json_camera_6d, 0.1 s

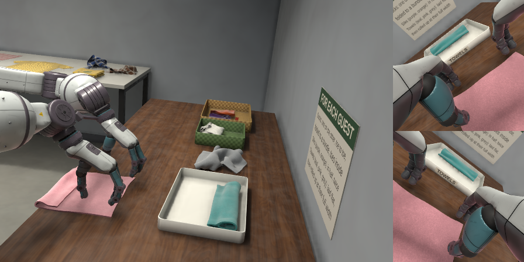R -281 182 1059, -10 94 33, 99 13 -5, 64, tips 21 16 153, 30 100 155, 5 101 155. L -251 125 1227, -11 94 33, -97 -18 18, 64, tips 21 -15 153, 30 -100 154, 6 -100 155. Base. Camera 1402, 9 -94 -33
{"right": {"position": [-0.281, 0.182, 1.059], "rotation": [0.088, -0.320, 0.943, 0.991, 0.127, -0.049], "gripper": 0.064, "thumb": [0.021, 0.016, 0.153], "index": [0.030, 0.100, 0.155], "middle": [0.005, 0.101, 0.155]}, "left": {"position": [-0.251, 0.125, 1.227], "rotation": [-0.227, 0.300, -0.926, -0.968, -0.177, 0.180], "gripper": 0.064, "thumb": [0.021, -0.015, 0.153], "index": [0.030, -0.100, 0.154], "middle": [0.006, -0.100, 0.155]}, "base": [0.000, 0.000, 0.000]}

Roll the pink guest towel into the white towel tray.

{"right": {"position": [-0.274, 0.188, 1.061], "rotation": [0.088, -0.324, 0.942, 0.990, 0.134, -0.046], "gripper": 0.064, "thumb": [0.021, 0.016, 0.153], "index": [0.030, 0.100, 0.155], "middle": [0.005, 0.101, 0.155]}, "left": {"position": [-0.244, 0.132, 1.228], "rotation": [-0.228, 0.301, -0.926, -0.967, -0.182, 0.179], "gripper": 0.065, "thumb": [0.021, -0.015, 0.153], "index": [0.030, -0.099, 0.154], "middle": [0.006, -0.099, 0.155]}, "base": [0.000, 0.000, 0.000]}
